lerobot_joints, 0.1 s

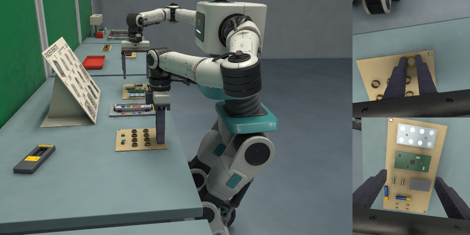R joints 98 63 -99 117 -88 86 -39, 400 -279 880, 1 0 -100, 100 6 1, 98. L joints 51 75 -63 136 -104 89 -118, 304 290 817, 0 0 -100, -6 100 0, 19. Torso joints 315. Base. Camera 334 1197 1252, -8 -93 -37, -100 8 2
{"right_j1.pos": 97.7, "right_j2.pos": 63.3, "right_j3.pos": -99.3, "right_j4.pos": 117.4, "right_j5.pos": -88.3, "right_j6.pos": 86.0, "right_j7.pos": -39.4, "right_grip.pos": 77, "left_j1.pos": 51.3, "left_j2.pos": 74.9, "left_j3.pos": -63.2, "left_j4.pos": 135.8, "left_j5.pos": -104.4, "left_j6.pos": 89.3, "left_j7.pos": -117.7, "left_grip.pos": 15, "t1.pos": 315.2, "forward.pos": 0.0, "left.pos": 0.0, "turn_left.pos": 0.0}

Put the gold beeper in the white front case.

{"right_j1.pos": 97.7, "right_j2.pos": 63.3, "right_j3.pos": -99.3, "right_j4.pos": 117.5, "right_j5.pos": -88.3, "right_j6.pos": 86.0, "right_j7.pos": -39.4, "right_grip.pos": 77, "left_j1.pos": 52.3, "left_j2.pos": 75.1, "left_j3.pos": -62.3, "left_j4.pos": 136.3, "left_j5.pos": -102.8, "left_j6.pos": 90.4, "left_j7.pos": -117.5, "left_grip.pos": 14, "t1.pos": 315.3, "forward.pos": 0.2, "left.pos": 0.0, "turn_left.pos": 0.0}
